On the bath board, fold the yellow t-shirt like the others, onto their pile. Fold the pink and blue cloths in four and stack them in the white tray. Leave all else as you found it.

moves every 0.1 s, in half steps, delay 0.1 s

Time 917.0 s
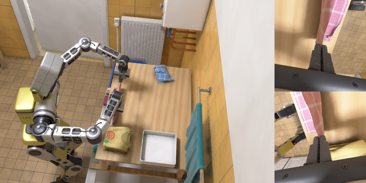C551 R477893510488599503599512489002e452840442 L485893584488599500401488511002e424825607

R530526498 L530528498
R530528496 L530528498
R530528498 L530528496
R530528498 L530528496
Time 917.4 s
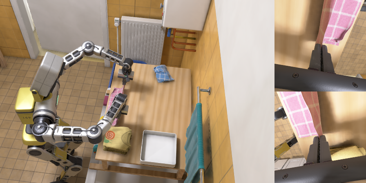C551 R483898509488599503599512489002e453843445 L491898583488599500401488511002e430829602

R530528498500500498500 L528528498500500498500
R530530496 L528528498
R528528498500500498500 L530528498500500498500
R530528498 L530530498
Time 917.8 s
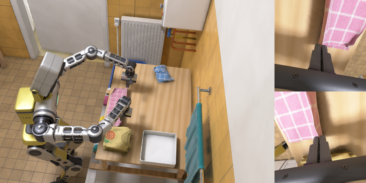C551 R489904508489599503599511489002e453846448 L497904582489599499401489511002e434834596

R530528496500500498500 L530528498500500498500
R530528496500500496500 L530528496500500496500
R532526498500500494500 L532526496500500494500
R530526498 L530526496
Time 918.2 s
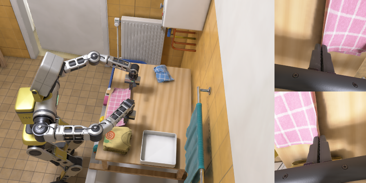C551 R496910507491600503599509489002e452849452 L504910582491600499401491511002e439840589

R526522498498500496500 L526522498500500496500
R518514497 L518516499
R510506499 L510506501
hold
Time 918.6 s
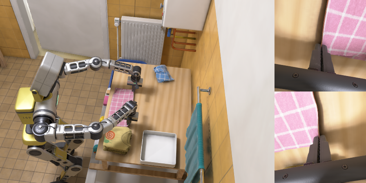C551 R500914507493600502599507489002e452851456 L508914581493600499401493511002e441845583

hold
hold
hold
R500500500500500500520 L500500500500500500520
hold
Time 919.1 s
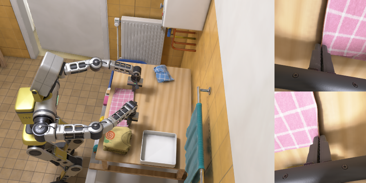C551 R500914507493600502599507489020e452851456 L508914581493600500401493511016e441845583

hold
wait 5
R504488502 L504488500500500498500
R508474500500502500500 L508474498500500496500
R508460500498504500500 L508460498500498494500
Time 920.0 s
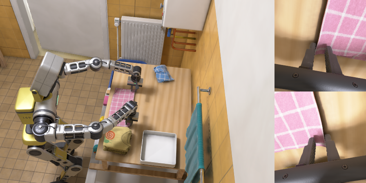C551 R500912507493600503599507489022e452849457 L509912581494600500401494511022e441844583

R508456498496508498500 L504454498500494492500
R504456498498518496500 L496454500499484490500
R500458496498526496500 L486458499499474488500
R498462494498530496500 L474460498497468488500
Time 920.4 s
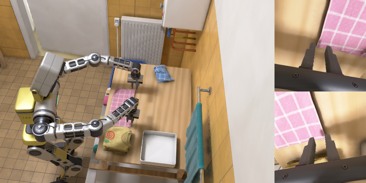C551 R502902506495600501597505476022e452844456 L508902581502600499400502500022e437835592

R496464496498530496500 L464464496497468488500e454448559
R494468494498532496500 L452468495497468488500
R492472494498530496500 L444472493497470490500
R492480494498524496500 L446482493496476492500
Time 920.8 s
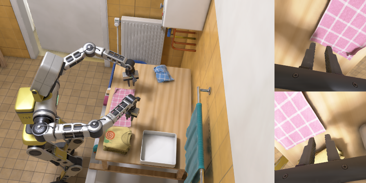C551 R501896506499600501590502457022e452840452 L500895580510599498403510479022e426825605

R494486494500518498500 L458490494496482494500
R496494496500510500500 L476496497
hold
hold
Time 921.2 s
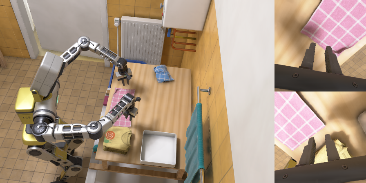C551 R499893504500600501585500447022e452839450 L493893579515599498406513468022e421823610

hold
hold
B500500501
R500502498 L502500496 B500500503
R500500494500502500500 L504500494 B500500506
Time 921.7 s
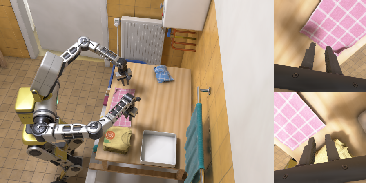C551 R499893505500600500585500448022e453839450 L493893580514599498406513468022e421823610

R500500492 L504500494500502500500 B500500508
R501500490 L505500490 B500500510
R501500486500502500500 L507500486500504500500 B500500512
R501500482500504500500 L511500483 B500500514
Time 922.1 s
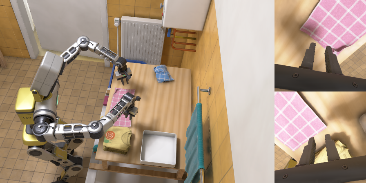C551 R499893506500600500586500449022e454839450 L492893581514599498407513467022e419823610

R501500478500506500500 L513500479500504500500 B500500515
R500500474500506500500 L516500475500506500500 B500500517
R502500470500506500500 L516500473500506500500 B500500519
R502500468500506500500 L518500471500506500500 B500500520
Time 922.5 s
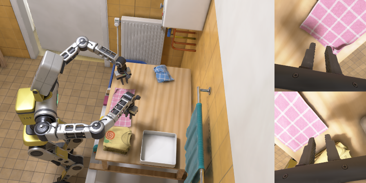C551 R499893508500600501586500450022e457839450 L491893583514599498407513466022e417823609

R502500466500508500500 L520500469500508500500 B500500521
R500500462500508500500 L522500465500508500500 B500500522
R500500460500508500500 L522498463500508500500 B500500524
R502500460500508500500 L524500461500508500500 B500500524
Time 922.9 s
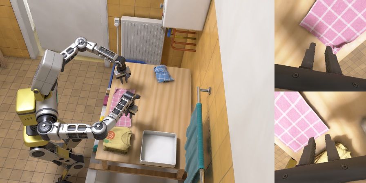C551 R499893509500600501587500450022e460839448 L490893584514599498407513465022e415824608

R502500458500508500500e498490464 L526500460500508500500e526498467 B500500524
R503500456500510500500e496488460 L527500458500510498500 B500500524
R503498454500510500500e497498458 L527498458500510498500 B500500524
R501500454500510500500e497500458 L527500458500510500500 B500500524
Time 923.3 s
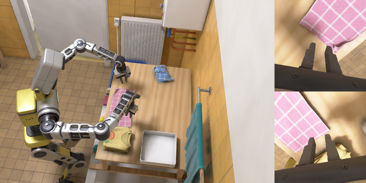C551 R499893510501600501587500451022e464838447 L490893584515599499407513465022e414824605

R501502454500510500500e496498460 L527502458500510500500 B500500523
R503500454500510500500e496500462 L527502458500510500500 B500500522
R503498456500508500500 L526500460500508500500 B500500522
R502500458500508500500 L524500459500508500500 B500500521
